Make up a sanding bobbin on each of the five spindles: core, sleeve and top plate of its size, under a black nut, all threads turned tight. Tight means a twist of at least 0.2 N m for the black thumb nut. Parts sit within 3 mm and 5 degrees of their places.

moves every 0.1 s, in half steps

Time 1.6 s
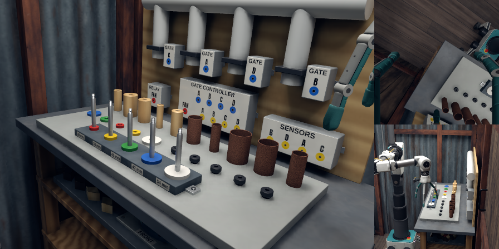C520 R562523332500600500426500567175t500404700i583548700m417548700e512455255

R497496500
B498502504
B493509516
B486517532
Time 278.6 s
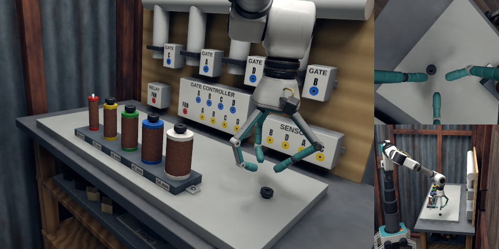C520 R543573382500600500411500545038t500475667i522512668m478513667e503451313

R522538486502436499500
R507524492502462499500
R501510494
hold
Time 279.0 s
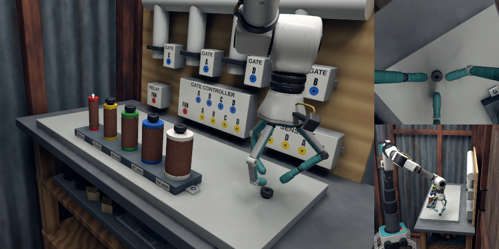C520 R545577380500600500403500523038t500475667i522512668m478513667e504454314

R497498500
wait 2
R496510498
R496524498
R496538498
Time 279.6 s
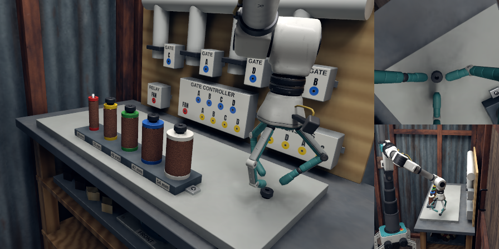C520 R545579380500600500403500524038t500475667i522512668m478513667e504455314

R496538498
R497530500
R498520497
R496510498
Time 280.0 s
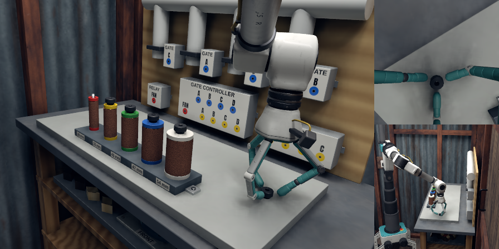C520 R545585381500600500403500524038t500475667i522512668m478513667e504458316

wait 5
R499496498
hold
hold
hold
R496496498t500502500i497499500m502498500
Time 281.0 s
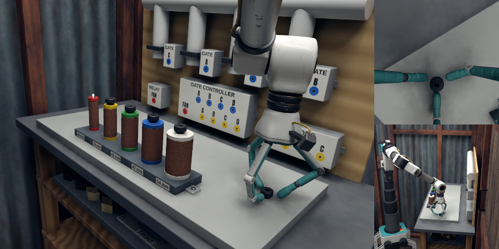C520 R545586380500600500403500524038t500475667i522512668m478513667e504459316

Rt500504500i495498500m504497500
Rt500504500
Rt500504500i496498500m504498500
Rt500504500i496497500m504498500
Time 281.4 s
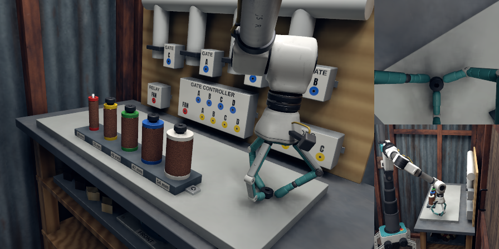C520 R545585380500600500403500524027t500480667i517510667m483510667e504459316

Rt500504500i496497500m504498500
Rt500504500i496497500m504498500
Rt500501499i498499499m502499499
Rt500503498i495498497m504497497
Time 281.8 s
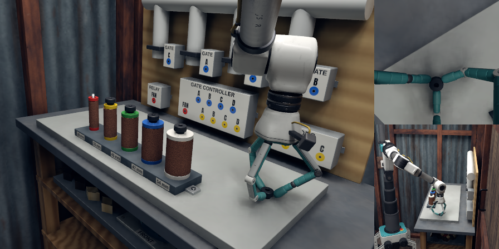C520 R545585380500600500403500524023t500482667i515508668m485509668e504459316

Rt500506496i492496495m507496495
R497494500499498498500m507496496
R494486502499492498500
R485474506500482500500t500505498
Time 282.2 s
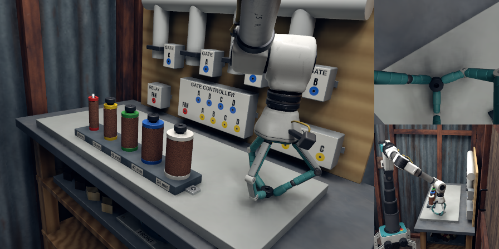C520 R545585380500600500402500521021t500483666i514508667m485509666e504458316

R467456516500464500500
R447442529500446500500
R424430546500434500500
R407424556500428500500
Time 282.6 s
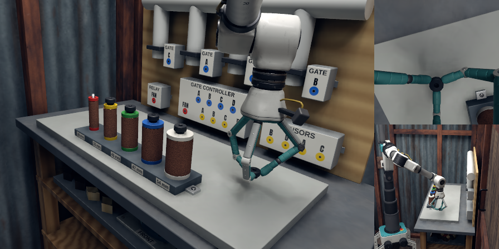C520 R536576386500600500400500491021t500483666i514508667m485509666e504454314

R395424563500426500500
R390426566500426500500
R385430567501426502500
R384434568501426502500
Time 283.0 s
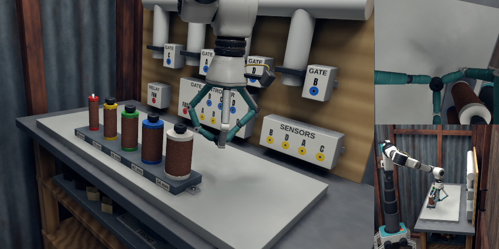C520 R521565395501600500410501455021t500483666i514508667m485509666e503452314

R384438568501426502500
R382442569500428500500
R381446570500428500500
R381450570500428500500
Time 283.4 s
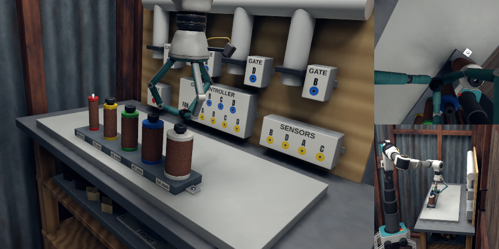C520 R502555407501600501437501423021t500483666i514508667m485509666e505460318

R379454572498426501500
R377458573498426501500e502606580
R377464576500426500500
R377468576500426500500
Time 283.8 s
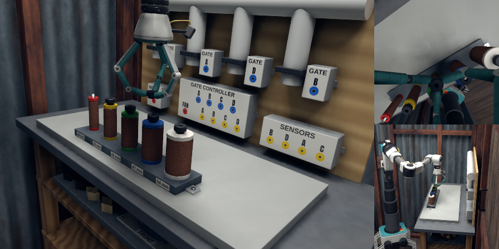C520 R480548421500600500480500402021t500483666i514508667m485509666e505478331

R374476575500428500500
R374484575500428500500e476570622
R374496575500428500500e476538622
R376506574500426500500e479506617
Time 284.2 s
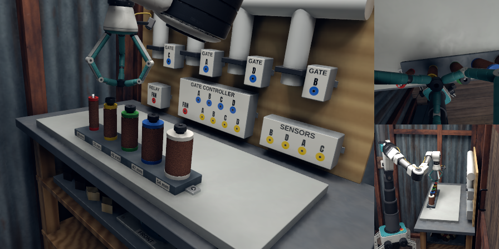C520 R459546434500600500522500402021t500483666i514508667m485509666e501492352

R387516566501426502500e479496603
R401524558501428502500e478492588
R425528543501440502500e481492566
R445526530501452502500e486494545
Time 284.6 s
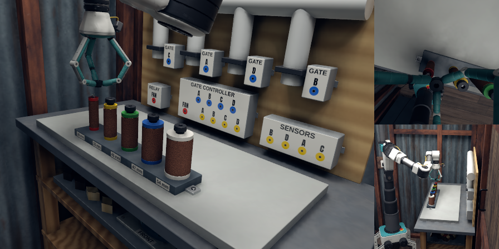C520 R443550444500600500558500418021t500483666i514508667m485509666e497491370

R466520518501470502500
R482512509
R491504502
hold
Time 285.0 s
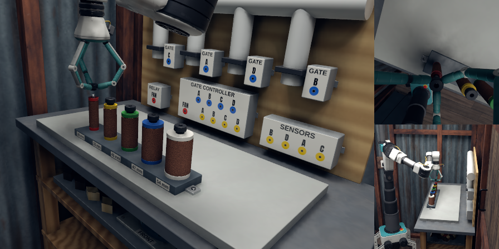C520 R440553446499600500566501424021t500483666i514508667m485509666e496491373

R496498498502500499500
hold
hold
hold
R497502500
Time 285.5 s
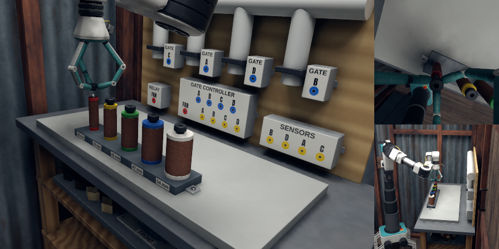C520 R440553446500600501566501424021t500483666i514508667m485509666e496491373

R497506500
R497510500
R497512500
R497514500
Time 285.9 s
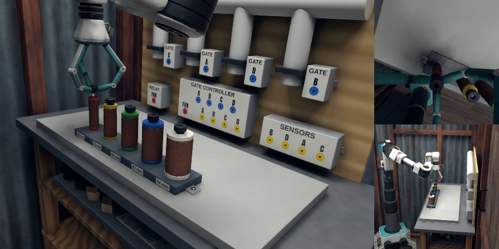C520 R440554446500600500566501425021t500483666i514508667m485509666e496492373

R497514500
R499512498
R498506497500504500500
R496502498500522500500
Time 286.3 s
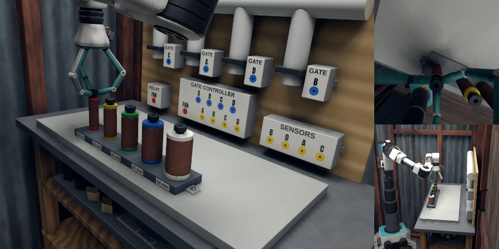C520 R440557446500600501566501425021t500483666i514508667m485509666e496493373

R496500498500548500500
R497500500500586500500
R497500500500618500500t500504498i492497496m505495498
R497500500500640500500
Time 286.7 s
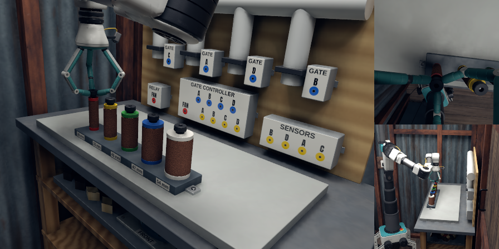C520 R440557446500600501531501405021t500483666i514508667m486509666e495495373

R496498498500648500500
R496498498500652500500
R496498498498652501500
R497500500498652501500
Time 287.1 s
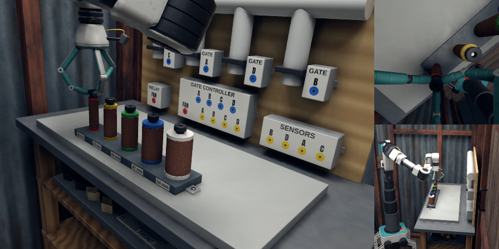C520 R440557445500600501448501415021t500483666i514508666m485508667e494499372

R497498500500652500500e496508498
R497498500499652498500e500498500
R497498500499652498500
R497498500500652500500e500498500
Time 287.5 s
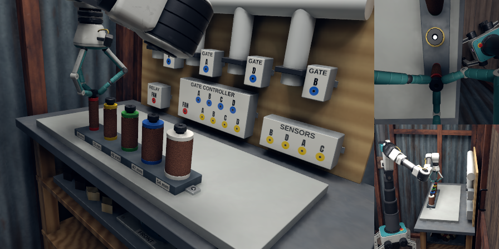C520 R440557445500600500401500484021t500483666i514508666m485508667e493500372

R497498500500652500500e503496498
R497498500500652500500
R497498500500652500500e502500496
R497498500500652500500e505494496
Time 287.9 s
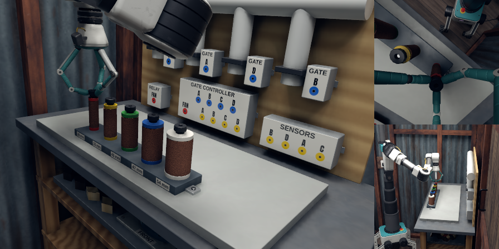C520 R440557446501600500424500565021t500483666i514508666m485508667e492500373

R499498498500652500500
R499498498500652500500
R499498498500650500500e505496494
R499498498501650502500
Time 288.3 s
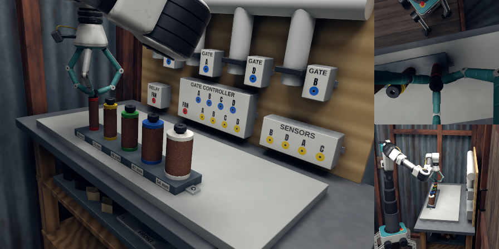C520 R440557446500600500501500600021t500483666i514508666m485508667e492501373

R499498498501652502500e504496492
R499498498501652502500
R499498498500652500500e505494494
R498498497500652500500
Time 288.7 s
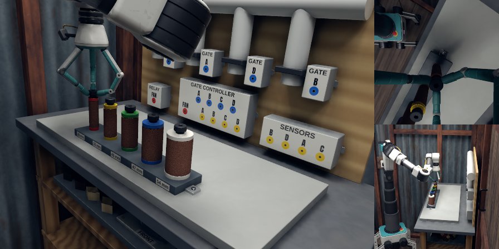C520 R440557446500600500577500564021t500483666i514508666m485508667e492501372

R498498497500652500500
R496498498500652500500i493498497m506496497e496518491
R496498498500644500500
R496498498500604500500
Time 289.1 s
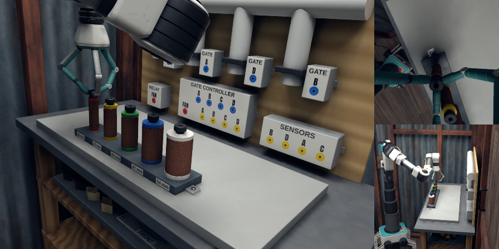C520 R440557446500600500599500483021t500483666i514508667m485508667e492503372

hold
hold
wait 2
Rt500503499i495498498m505496498
R496498498500496500500t500501499i498499499m502499499
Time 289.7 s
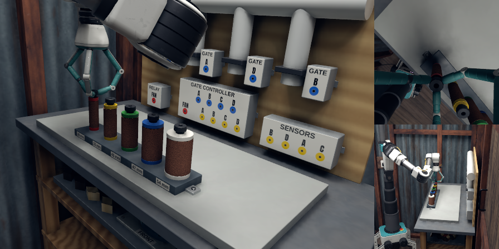C520 R440557446499600500591500460021t500483666i514508667m485509667e491504372

R496498498500476500500t500499500i501500500m499500500
R497496500500452500500t500499500i501501500m499501500
R497496500502414499500t500498500i501501500m498501500
R497496500502384499500t500497500i502501500m498501500
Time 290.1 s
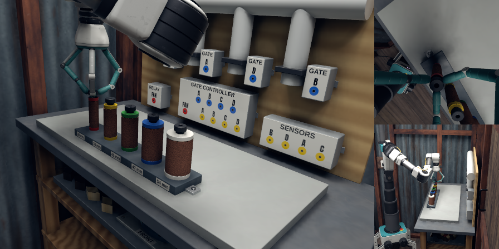C520 R440557446499600500598501481025t500481666i516510667m484509667e491503372

R497496500502362499500t500497500i503501500m497502500
R499496498500354500500e516468498
R499496498500352500500i502501500
R499496498500352500500t500499501
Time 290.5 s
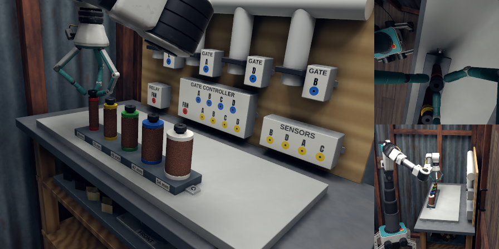C520 R440557446500600500581500558031t500478667i519511667m481511667e493499373

R496496498500352500500
R497496500500352500500i501500500
R496496498500352500500
R499496498500352500500
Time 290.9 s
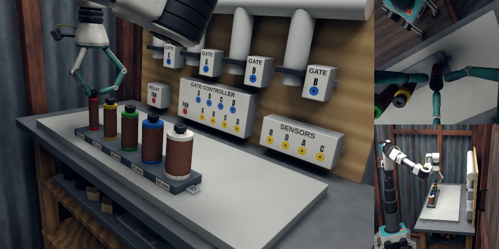C520 R440556446500600500510500599033t500477667i520511667m481511667e495495373

R498498497500352500500e512474496
R497498500500352500500
R497498500500352500500
R497498500500352500500
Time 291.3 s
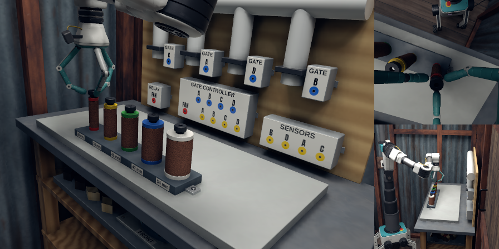C520 R440556446500600499432500573033t500477667i520511667m481511667e496492374

R497498500502352499500
R498498497502352499500
R498496497502352499500
R498496497500352500500
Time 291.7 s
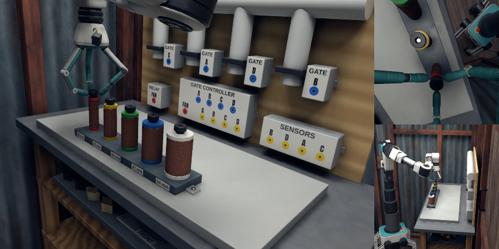C520 R440556446500600500400500497033t500477667i520511667m481511667e497489374

R497498500500352500500e509478496
R497498500500352500500
R497498500500352500500
R497496500502352499500
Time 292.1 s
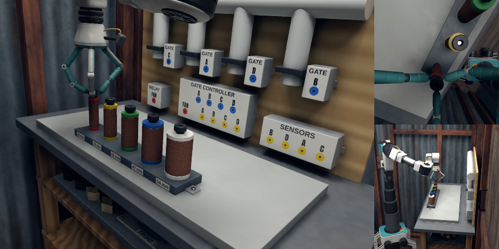C520 R440556446500600500436500423033t500477667i520511667m481511667e497486374

R496498498502352499500
R496498498502352499500
R496498498500352500500
R499498498500358500500
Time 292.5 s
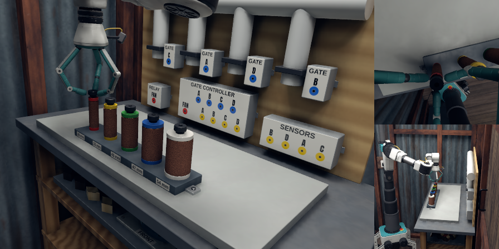C520 R440557446500600500515500401033t500477667i520511667m481511667e498484374

R499496498500398500500
R499496498500444500500
hold
hold
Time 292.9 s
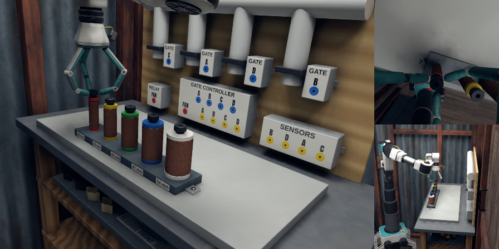C520 R440556446500600500557500418033t500477667i520511667m481511667e498483374

hold
hold
Rt500505500i496498500m504498500
R497498500500502500500e503490498
R497498500500506500500t500505500i496498500m504498500e505492494
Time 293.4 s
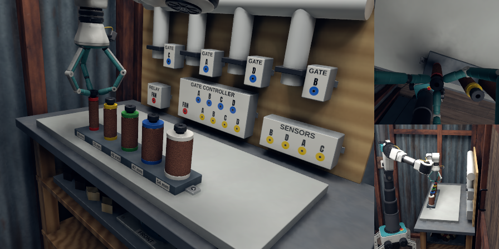C520 R440556446499600500557500418025t500482667i517509667m484510667e498483374

R499498498500512500500t500505500i496498500m504498500
R498498497500530500500t500501500i496498500m500500501
R498498497500552500500t500502499i498499499m502498499
R498500497500586500500t500506496i493496496m507495496
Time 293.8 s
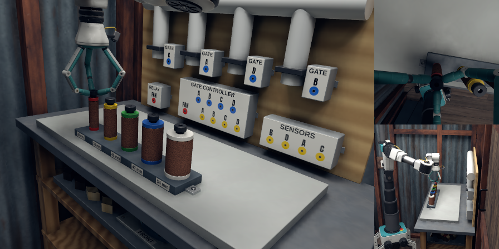C520 R440556446499600500540500408022t500483668i515508668m485509667e498482374

R496500498500616500500t500509494i491495494m509494494
R497498500499636498500i491496495m508495495
R497498500499646498500t500508496
R497498500500648500500t500508496i490495495m509494495
